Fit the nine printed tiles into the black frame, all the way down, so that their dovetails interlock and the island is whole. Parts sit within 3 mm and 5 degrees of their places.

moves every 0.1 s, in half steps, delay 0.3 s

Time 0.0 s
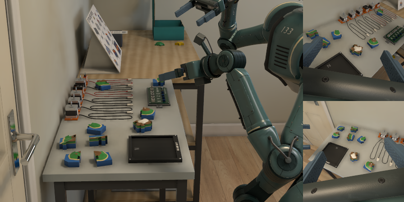C520 R530575659423542452444490582110e582612730 L516606591433539564572509569110e582639512

hold
B504502502
B515509508
B529517515
B540525520
B546528523
B546528523
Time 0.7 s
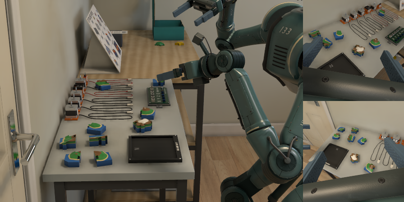C520 R527575656423541451443490582110e579612729 L513605588432538563570510570110e580639511

B541524521
B529518515
B515509508
hold
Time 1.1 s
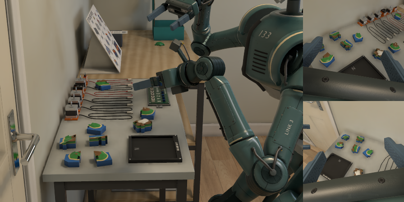C520 R504575638427542447438490578110e553612715 L495606569429539558566509575110e568639497

hold
hold
hold
hold
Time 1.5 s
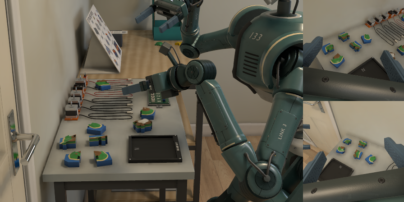C520 R497575632428542445436490576110e541612708 L490606563427539557564509576110e563639491

hold
hold
R496502495501498498500
R488508488500494496500e497498498
R478514478501490494500e493496496
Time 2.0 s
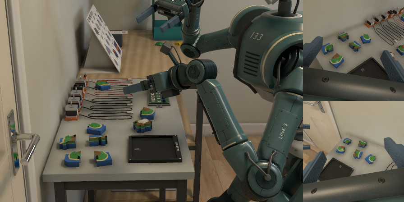C520 R498575632428542445436490576110e542612709 L490606564427539557564509576110e564639492

R467522469502484492500e491494495
R458530461502480489500e488492493
R448542458501480487500e488490493
R440554453502480485500e485488491
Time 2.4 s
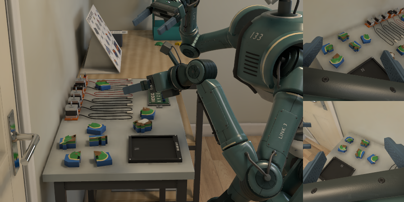C520 R495577629432545442432492573110e541611708 L490606564427539557564509576110e564639492

R434566454504480486500e483486490
R430578458504484486500e483488490
R427588466503488488500e484488488
R426592475503492490500e485484491
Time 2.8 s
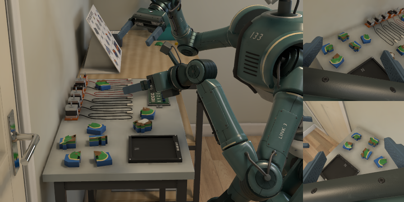C520 R485585621445551434423497563110e538609706 L490606564427539557564509576110e564639492

R428596488507496492500e486486492
R432598501508498495500e488486493
R438592510508500498500e490488494
R449580516507502500500e491490495
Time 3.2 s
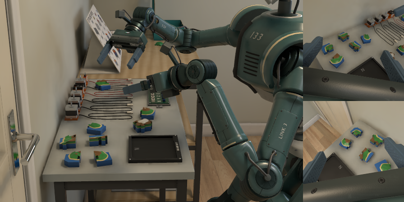C520 R467605613457558431417504555110e534606704 L490606564427539557564509576110e564639492

R458566519507504500500e493490496
R468550518506504501500e495492497
R480530514e497496498
R491514507502502501500
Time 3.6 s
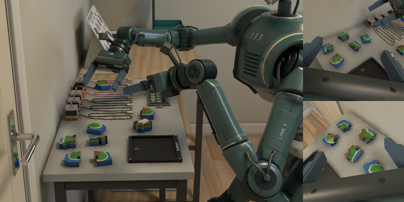C520 R455623615458563434417502556110e532604702 L490606564427539557564509576110e563639491

hold
hold
hold
hold
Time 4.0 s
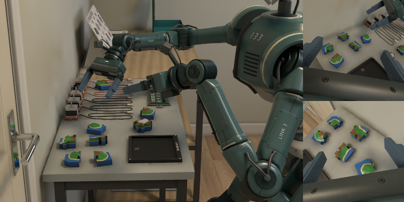C520 R451629618456564437418500557110e531603701 L490606564427539557564509576110e563639491

R500496504501502498500
R499492513501506498500
R496494537503516499500
R492498565503530499460
R488502595503542499460
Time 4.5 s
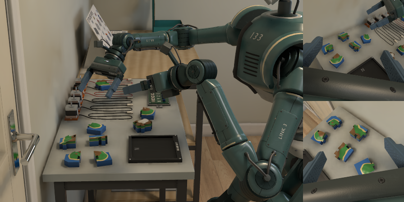C520 R451628618456564438419500558110e531603701 L490606564427539557564509576110e563639491

R487504616501552498460
R488506626502556497460
R489506633502558497466
R489508633503558495500
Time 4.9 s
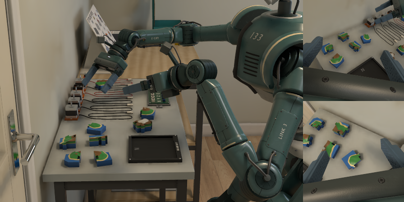C520 R449628634443566451435500576093e536601708 L490606564427539557564509576110e563639491

R490510631503560495500
R491512632502560497500e526492518
R492514635500560496500e521490515
R494514631500558496500e513490510
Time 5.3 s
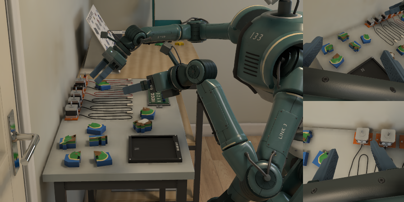C520 R447630661430568479471500596057e545599716 L490606564427539557564509576110e563639491

R496516632500560496500e509500505
R496518632500560496500e500502500
R498522629499558497500
R499526627499558497500
